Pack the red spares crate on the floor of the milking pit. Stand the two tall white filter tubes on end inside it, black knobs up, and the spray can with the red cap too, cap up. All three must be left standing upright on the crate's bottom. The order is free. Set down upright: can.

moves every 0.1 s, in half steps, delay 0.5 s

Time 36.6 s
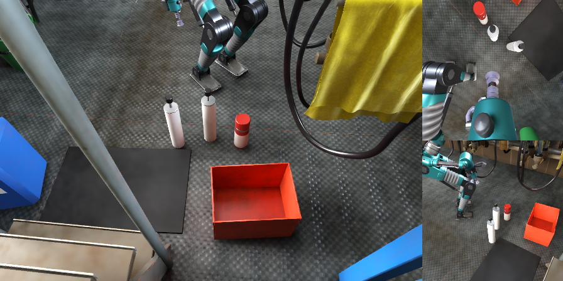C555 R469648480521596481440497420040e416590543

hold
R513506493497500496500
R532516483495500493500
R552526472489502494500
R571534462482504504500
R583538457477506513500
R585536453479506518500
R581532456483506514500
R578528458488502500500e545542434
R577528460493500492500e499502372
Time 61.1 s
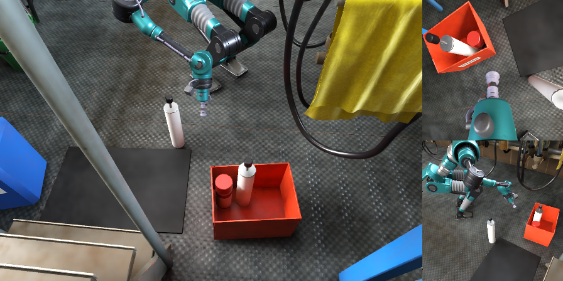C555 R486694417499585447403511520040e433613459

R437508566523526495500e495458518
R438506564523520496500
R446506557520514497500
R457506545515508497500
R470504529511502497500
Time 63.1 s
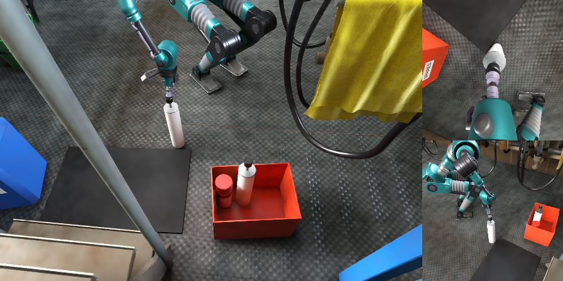C555 R452705450491598483424504565000e430595465

R504482497
R508460493
R528444481500498500500
R549434470500496500500
R565434460500492500500
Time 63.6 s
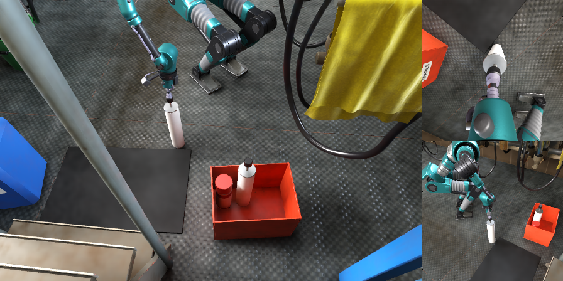C555 R452707450491598484424503565000e430597464

R575438455498488499500
R580442450498484499500
R582444449498480499500
R582446449498476499500
R581446448498472499500
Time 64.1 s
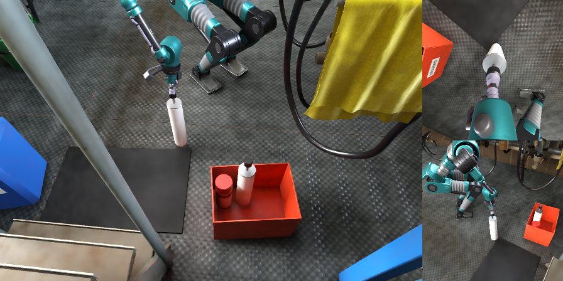C555 R460694445491598484422503563000e432588466

R581446448498470499500
R582448449498468499500
R582446449498468499500
R581446448498468499500e544624465
R582448447498466499500e571604457
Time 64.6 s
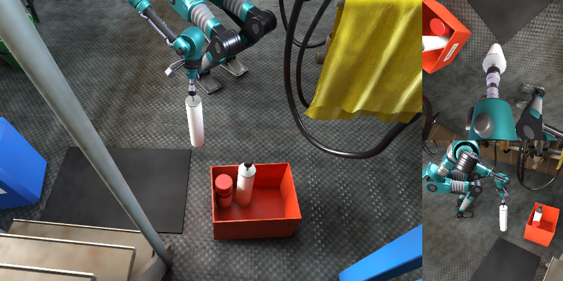C555 R480680433493598483413503550000e432593464

R583452445498466499500e588574452
R582456442498468499500
R580458437498470499500
R579462431498474499500
R576468428498476499500
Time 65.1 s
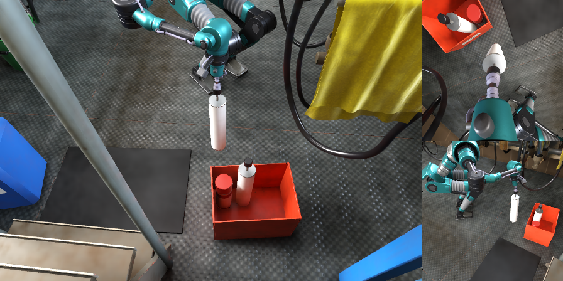C555 R502666419499598482402503522000e438621455

R572476423498478499500
R567482420498484499500
R559488425496490498500
R548492433496494498500
R532496449
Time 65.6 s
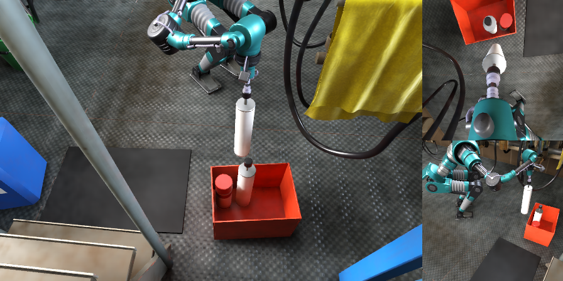C555 R524654402504598483400503492000e465632443

R521500466498498499500
R508502482
R501500494
hold
hold
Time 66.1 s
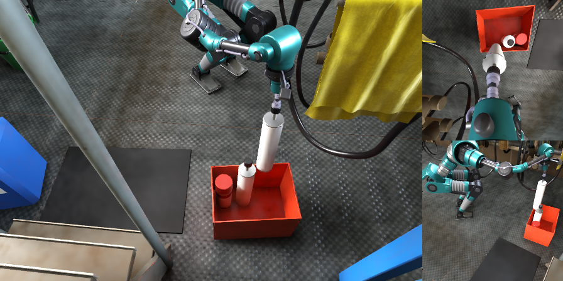C555 R542649382507598484403504478000e490624437

hold
R498526499
R500556500
R500580500
R499594502
R499602502
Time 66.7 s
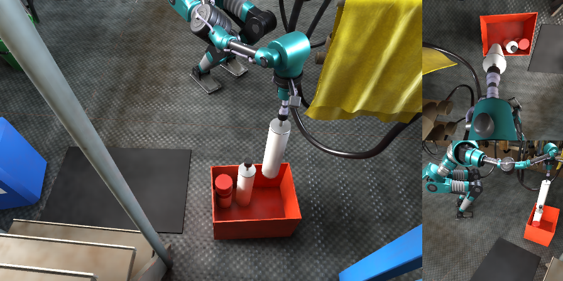C555 R545649377508598484403504477000e496621436

R501604503
R500604504
R498602504
R501592503
R499580502
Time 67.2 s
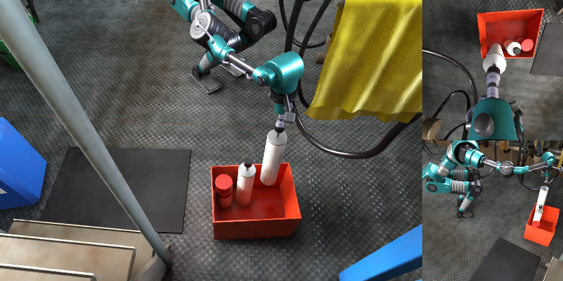C555 R544666377508598483403504477000e495629438

R499560502
R501542503
R502526501
R498518499
R501508498
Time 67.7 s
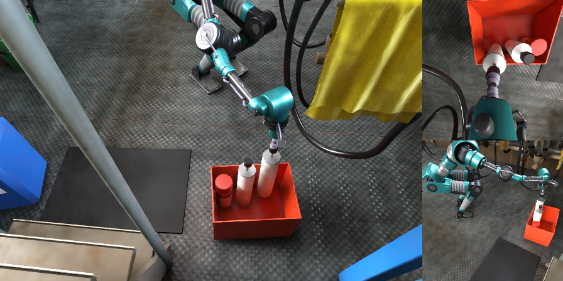C555 R545696378508598483403504477000e501639442

hold
hold
hold
R499504502499500502530
hold
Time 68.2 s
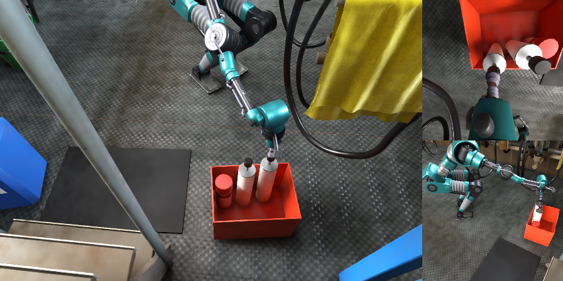C555 R545705378508598483403504477000e506638443

hold
R498504499
hold
hold
hold
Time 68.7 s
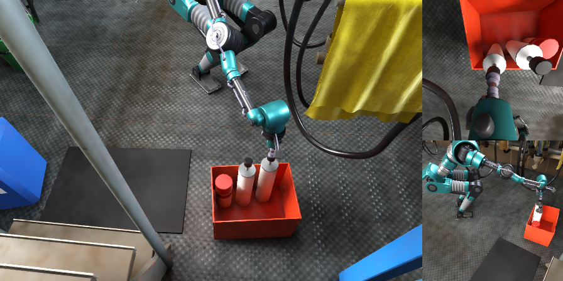C555 R545705379507598483403503477000e506638443

R499498502
R499490502498502499500
R495470504496502498500
R495452509493500496500
R489442519483500493500
R487440532478500490500
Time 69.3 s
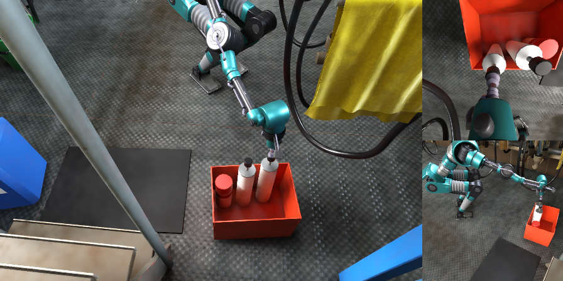C555 R545706378507598483403503477040e507638443

R482442545474498488500
R476446560471498486500
R470452572467500484500
R468462578467500484500
R472472571471500486500
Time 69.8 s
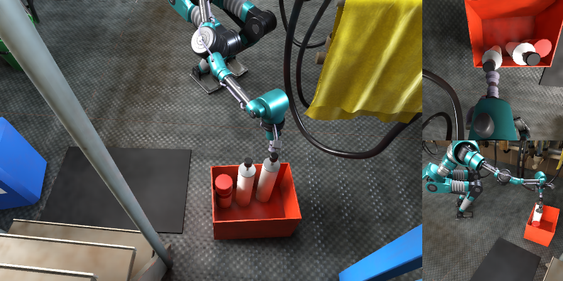C555 R543696381510596476403504478040e491643443

R479480555478500490500
R487486536488498493500
R494494515495498497500
R498500504498500499500
hold
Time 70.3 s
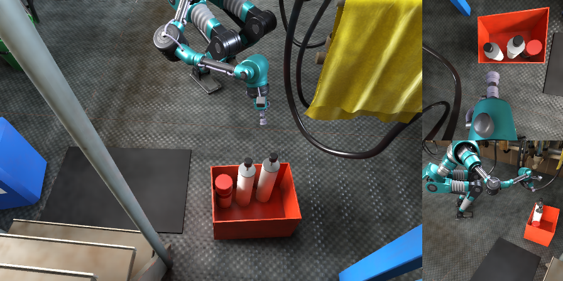C555 R536683398521584450404509475040e461642448

hold
R501498498
hold
hold
hold
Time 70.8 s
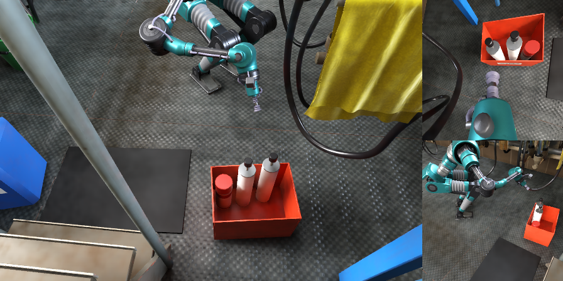C555 R533680407526576441404512474040e453639451

hold
hold
hold
hold
hold
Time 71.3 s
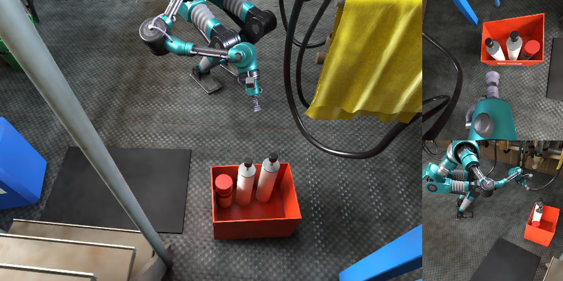C555 R533680406526576441404512474040e453639451

hold
hold
hold
hold
hold
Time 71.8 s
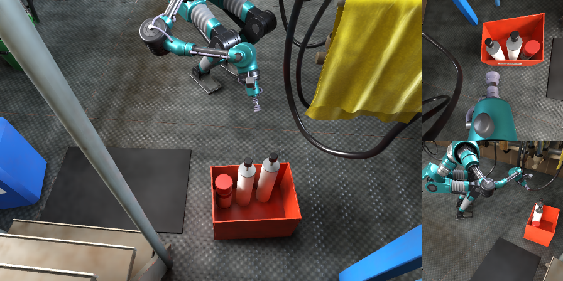C555 R533680406526576441404512474040e453639451

done
